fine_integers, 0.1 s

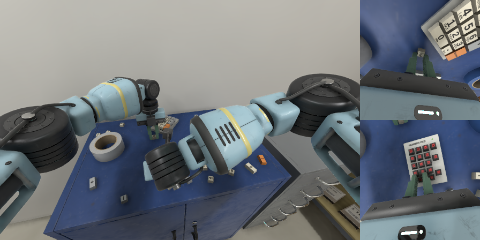R 455 14 29, 52 7 -85, 14 -99 0, 15. L 619 60 21, -16 -1 -99, 12 -99 -1, 17. Base. Camera 194 -9 434, 78 -8 -62, -11 -99 0
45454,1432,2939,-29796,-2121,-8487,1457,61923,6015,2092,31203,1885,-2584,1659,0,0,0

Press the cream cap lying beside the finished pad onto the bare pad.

45468,1438,2448,-29896,-2138,-8284,886,62010,6024,1994,31196,1883,-2602,1494,5,0,0
